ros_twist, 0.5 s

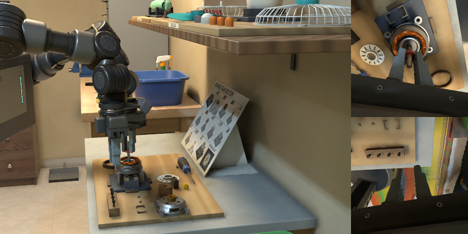R 578 -316 181, 0 0 -100, 50 -87 0, 18. L 544 -52 131, 0 0 -100, -95 31 0, 17. Base. Camera 915 -1448 558, -15 96 -22, 99 15 -1

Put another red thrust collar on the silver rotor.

right_twist: {linear: {x: 0.000, y: 0.000, z: 0.000}, angular: {x: 0.00, y: 0.00, z: 0.00}}
right_gripper: {position: 0.018}
left_twist: {linear: {x: 0.001, y: -0.002, z: -0.022}, angular: {x: 0.00, y: 0.00, z: 0.00}}
left_gripper: {position: 0.007}
cmd_vel: {linear: {x: 0.000, y: 0.000}, angular: {z: 0.000}}
